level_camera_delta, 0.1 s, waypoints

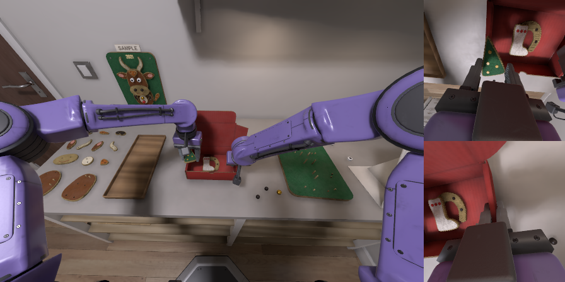R 106 525 382, 1 90 43, 100 0 -3, 13. L -86 451 360, -1 100 -1, 99 1 -10, 49. Base. Head 0 45. Camera 563, 0 71 71, 100 0 0

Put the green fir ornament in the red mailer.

R500500500500500500487 L560524524501501500497 B500500500 E501500
